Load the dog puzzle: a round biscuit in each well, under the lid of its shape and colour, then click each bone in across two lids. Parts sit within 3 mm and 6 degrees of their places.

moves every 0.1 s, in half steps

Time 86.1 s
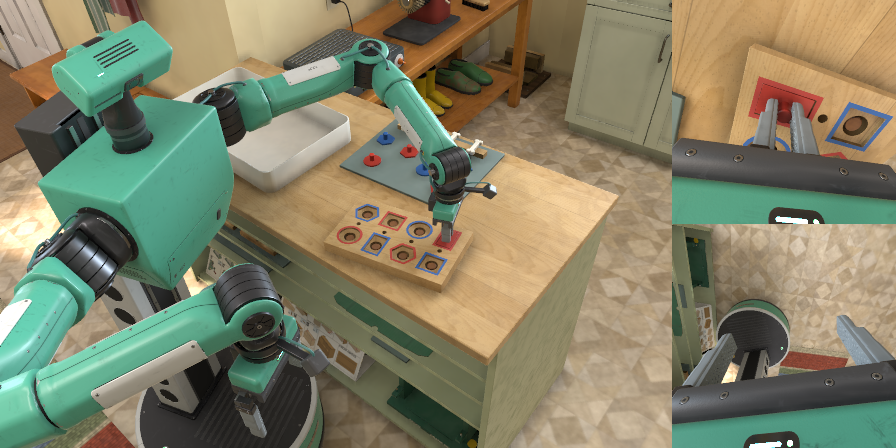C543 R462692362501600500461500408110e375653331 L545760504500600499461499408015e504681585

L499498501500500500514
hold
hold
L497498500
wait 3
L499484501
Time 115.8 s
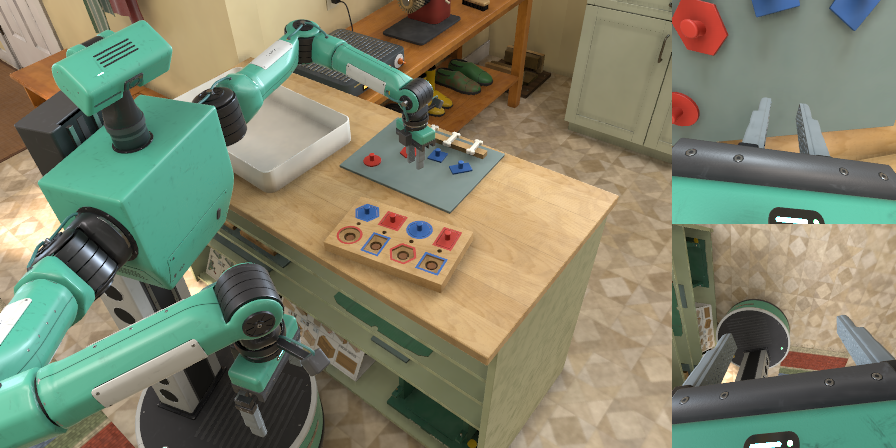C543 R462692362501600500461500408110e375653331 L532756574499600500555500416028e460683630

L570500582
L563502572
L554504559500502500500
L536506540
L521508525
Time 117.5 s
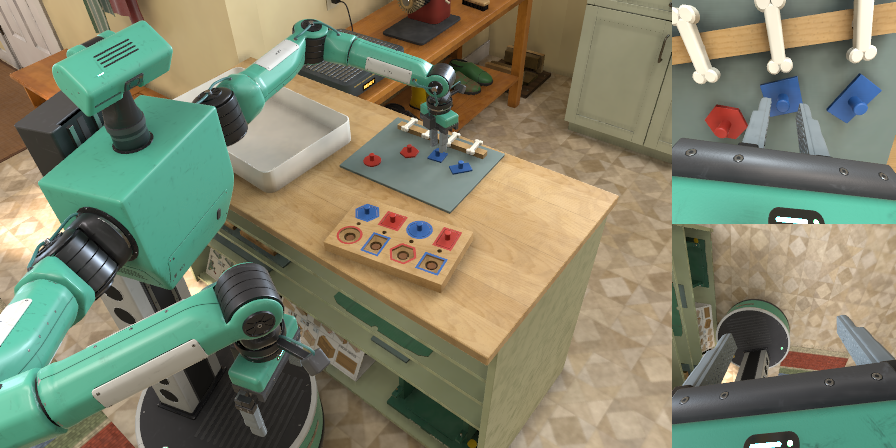C543 R462692362501600500461500408110e375653331 L551760595500600500553500415028e466682627

L494524500
L497522500
L499516499
L499508499
L499502499
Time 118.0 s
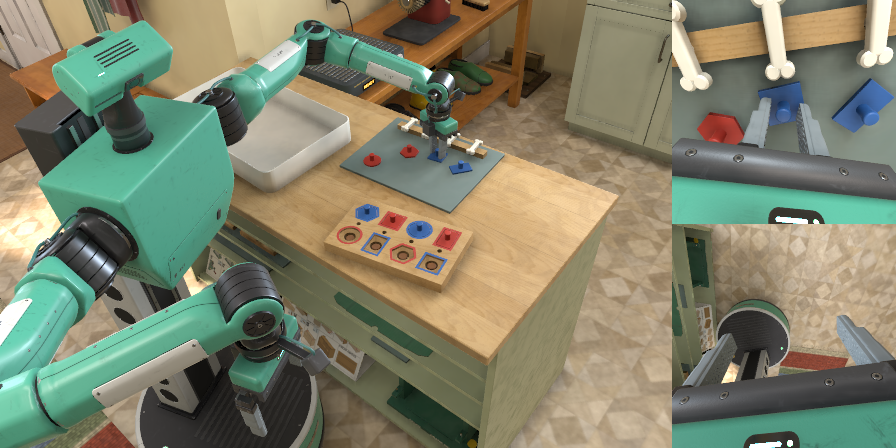C543 R462692362501600500461500408110e375653331 L550765595500600500553500415028e467683627

hold
hold
L497496500501500499482
hold
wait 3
L499498499500500500495
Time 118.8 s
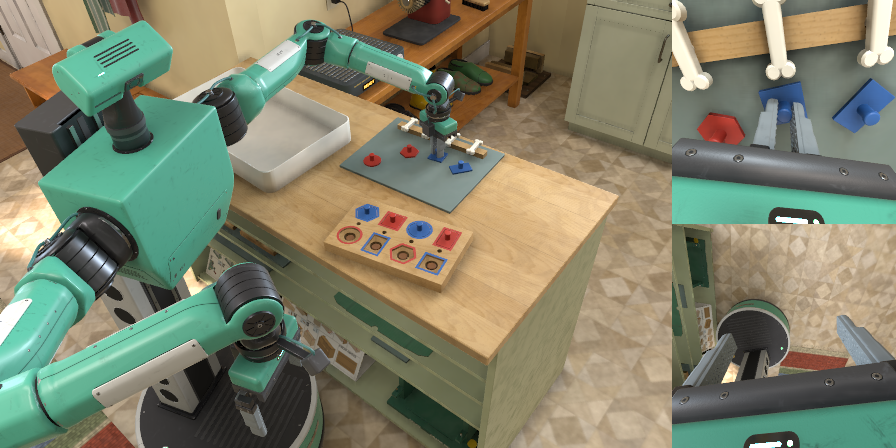C543 R462692362501600500461500408110e375653331 L550765595500600500553500415015e466683627

hold
hold
hold
L497478500
L496458496
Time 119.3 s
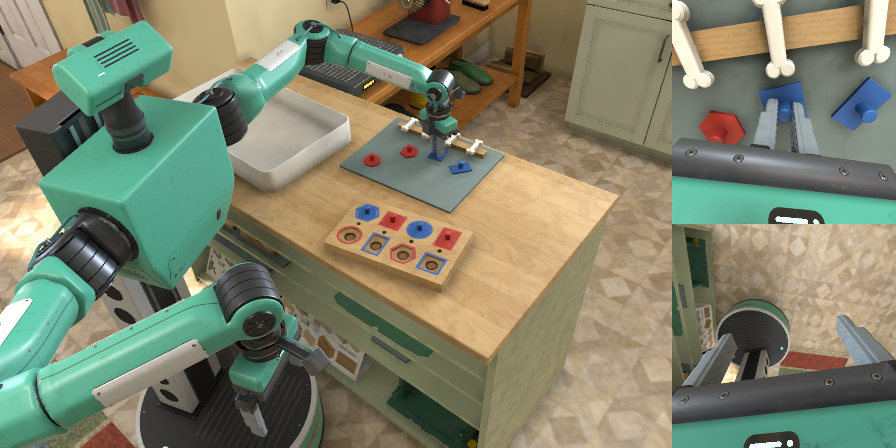C543 R462692362501600500461500408110e375653331 L550762595500600500553500415015e466683627

L494432476
L488422453
L485436423500498500500
L481464399
L480486386
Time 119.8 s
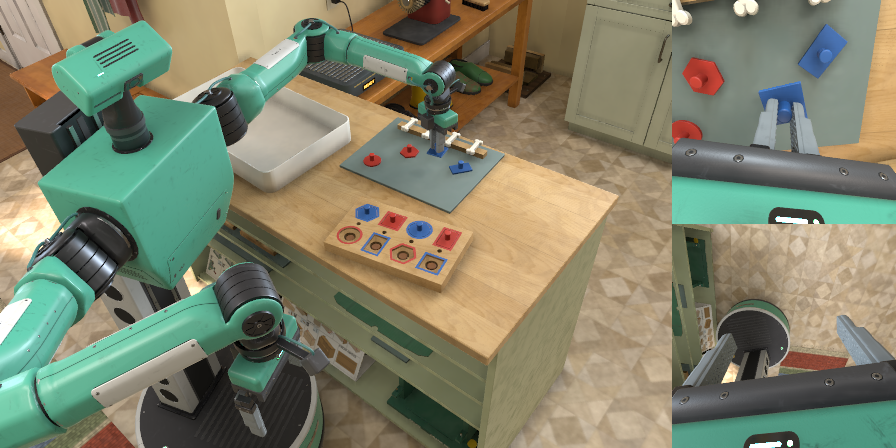C543 R462692362501600500461500408110e375653331 L547748577501600500554500416015e467681626

L479494385e548486466
L477498383e552484462
L477496383499498501500e553482457
L477498383
L480498384
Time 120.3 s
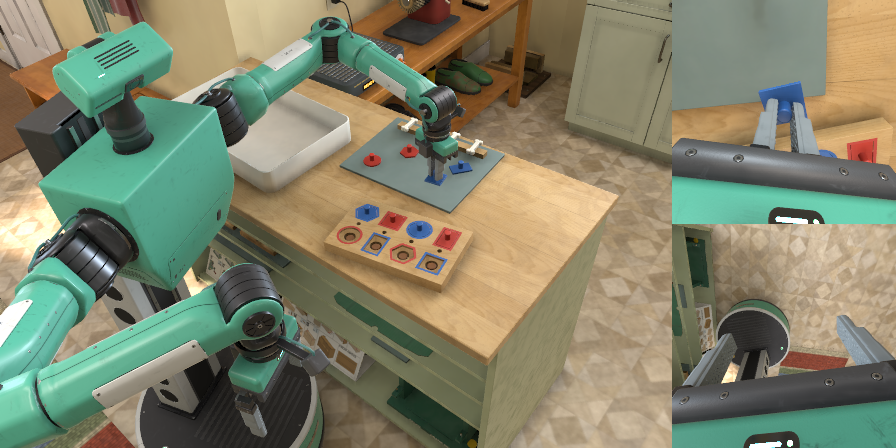C543 R462692362501600500461500408110e375653331 L542748546500600500555500416015e480678616

L479498385
L477498383
L477498383499498499500
L479498385e557488426
L479498385e556484419
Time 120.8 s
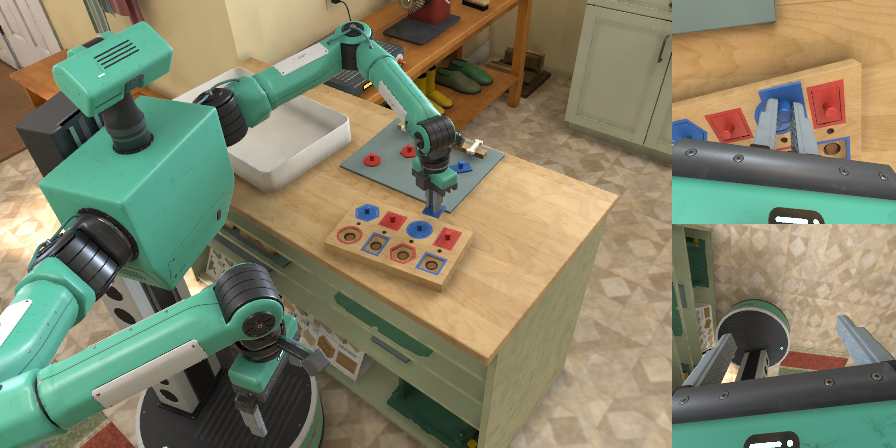C543 R462692362501600500461500408110e375653331 L537748516500600500556500417015e495675600

L477498386
L477502386
L480508389499498501500
L483522403
L485534426e529512429
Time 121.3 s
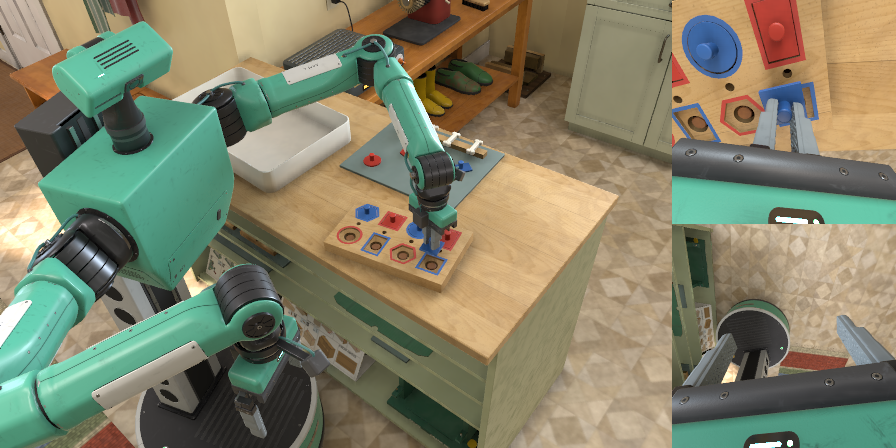C543 R462692362501600500461500408110e375653331 L533752488499600500556501417015e508674577

L490536457e517508454
L495530483499500499500e509514475
L499516499e503512494
L500504500
hold
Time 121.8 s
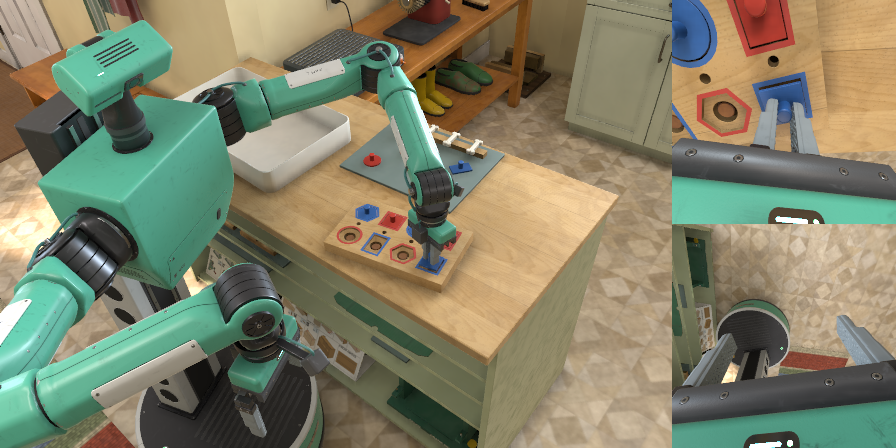C543 R462692362501600500461500408110e375653331 L532757484500600500556500417015e510676571

hold
hold
hold
L498498504
hold
L498498504
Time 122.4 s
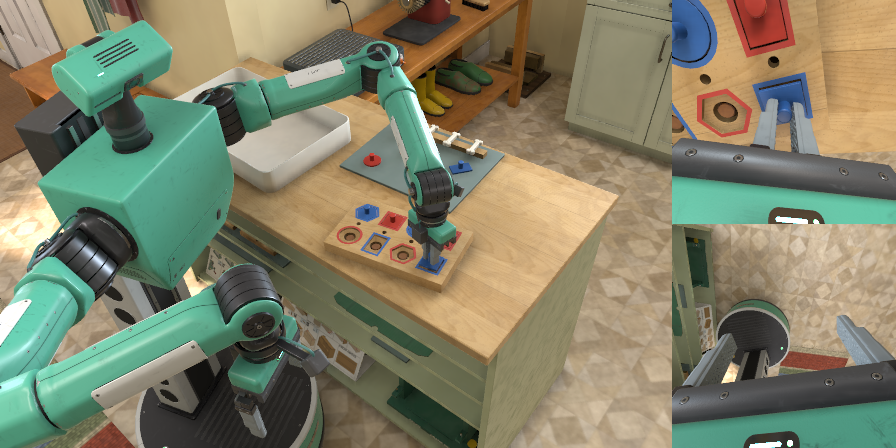C543 R462692362501600500461500408110e375653331 L532757484500600500556500417015e510677571

hold
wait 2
L499500501
L500504500
L500508500
L499510501
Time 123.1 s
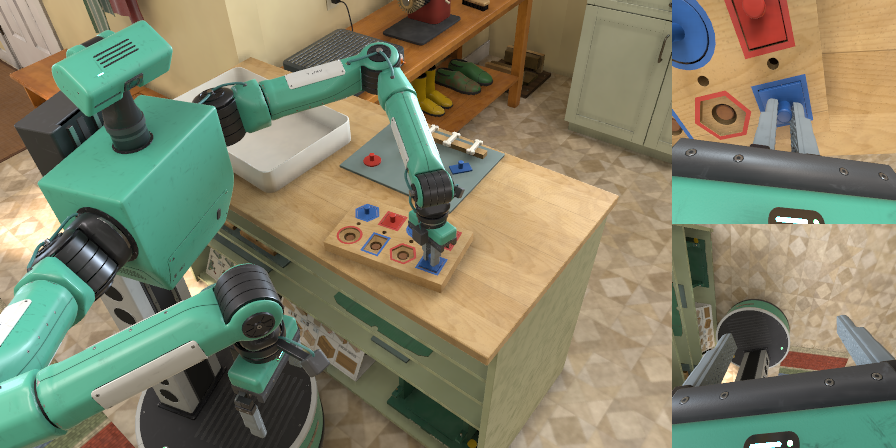C543 R462692362501600500461500408110e375653331 L532759484499600500556500417015e510677571

L499508501
L499506501
hold
hold
hold
L499500501500498500514
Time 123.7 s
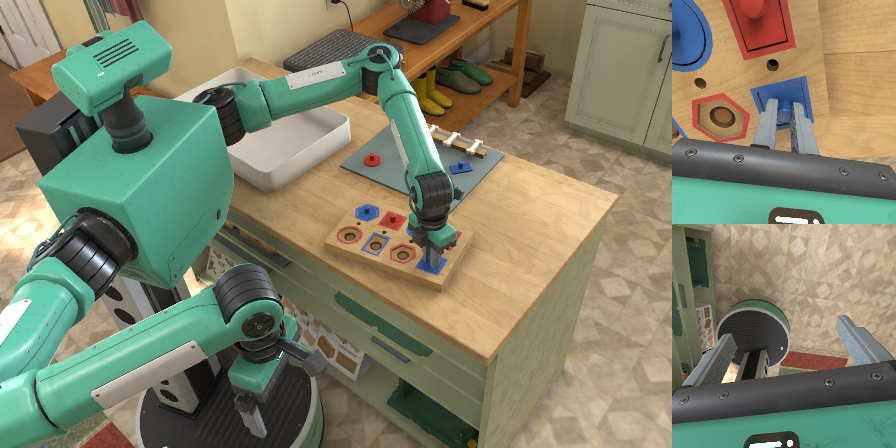C543 R462692362501600500461500408110e375653331 L532760484500600500556500417015e510678571

hold
hold
hold
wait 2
L497480503
L498460504
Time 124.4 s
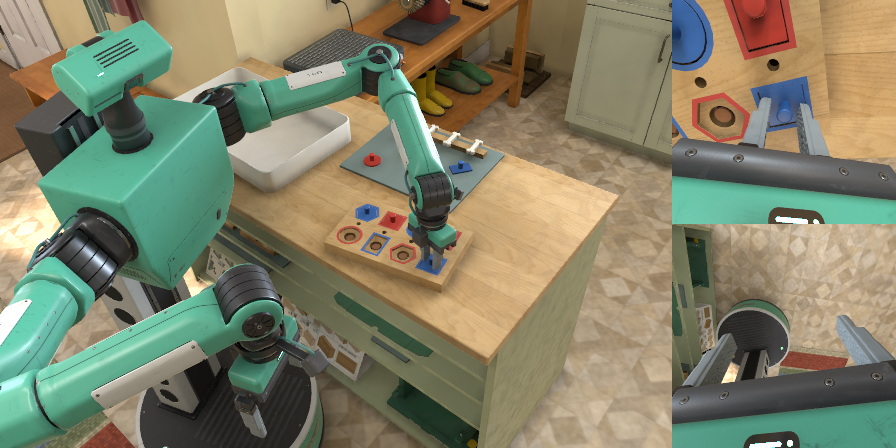C543 R462692362501600500461500408110e375653331 L532759484499600500557500418029e510678571

L498442516
L496438534
L497456569
L499484600e463492585
L499498617500500500500
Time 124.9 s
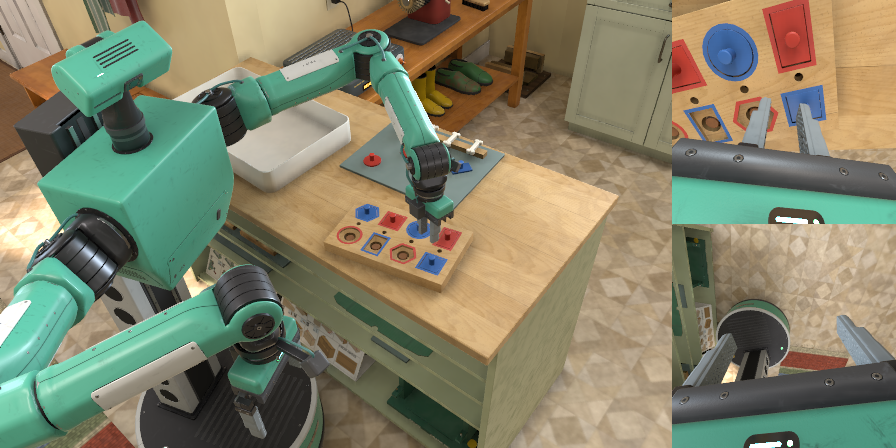C543 R462692361501600500461500408110e375653331 L532748497500600500557500418029e504673585

L497500616
L499498615
L499500615
L497498616
L497498616
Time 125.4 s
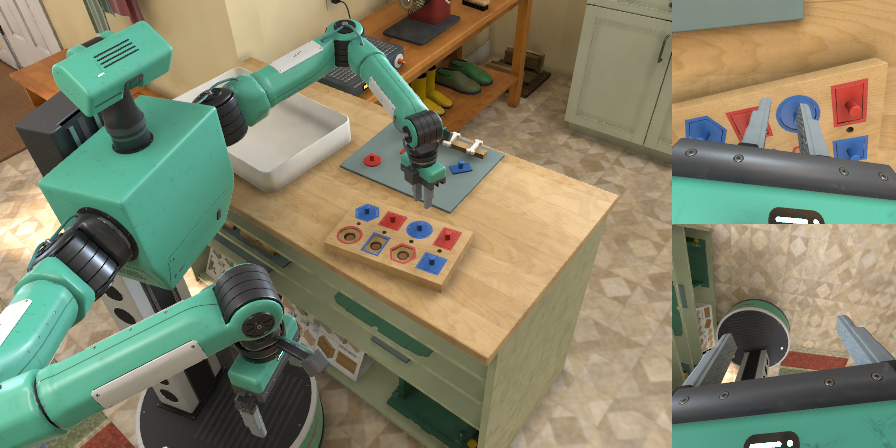C543 R462692362501600500461500408110e375653331 L532748527500600499557500418029e488676609

L497498616
L497500616
L496500614
L497498613
L499498615
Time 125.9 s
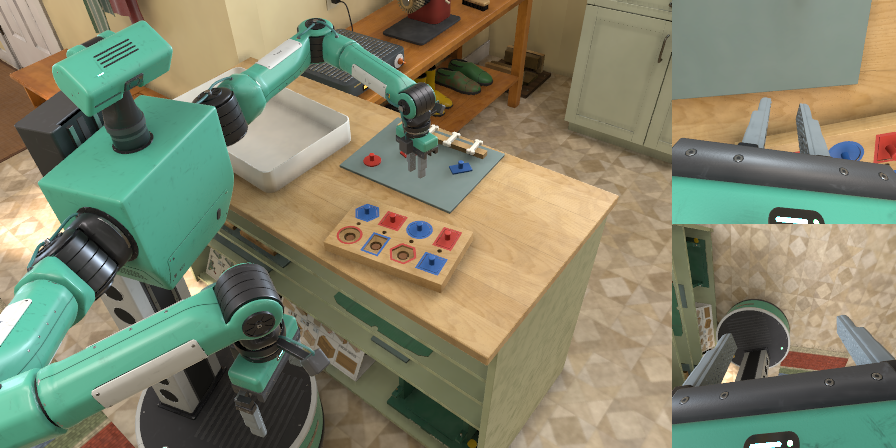C543 R462692362501600500461500408110e375653331 L531748554500600499557499418029e468681626

L497498613501498499500
L497498613
L496500614
L497504613e446516521
L496512609e453518517
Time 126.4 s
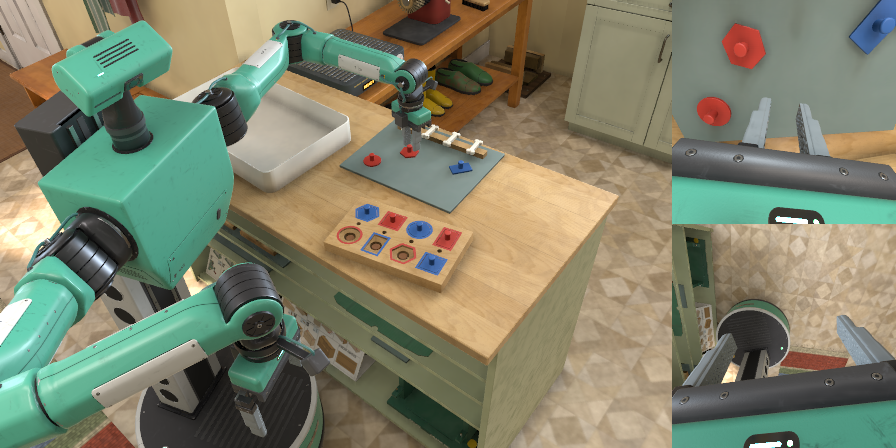C543 R462692362501600500461500408110e375653331 L531748584500600499558499418029e450685634

Re501494501 L498528590e467514512
L498538568e483506505
L499538540e493504501
L497532517
L499514501
